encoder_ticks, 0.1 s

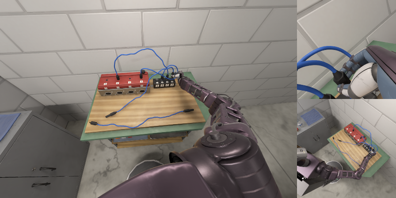R joints 31 57 -42 64 -8 -19 160, 613 -491 134, 87 28 -40, 27 -96 -8, 15, tips 9 24 104, 19 51 105, 5 52 106, -9 37 47, -19 35 42. Torso joints 791. Base. Head -25 52. Camera 119 -36 645, 55 -26 -79, -43 -90 0
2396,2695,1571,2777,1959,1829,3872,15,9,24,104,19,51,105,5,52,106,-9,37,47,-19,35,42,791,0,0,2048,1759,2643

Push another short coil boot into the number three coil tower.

2375,2685,1610,2779,1976,1831,3831,0,14,41,99,19,43,102,5,42,102,-9,37,47,-19,35,43,792,0,0,2048,1760,2643
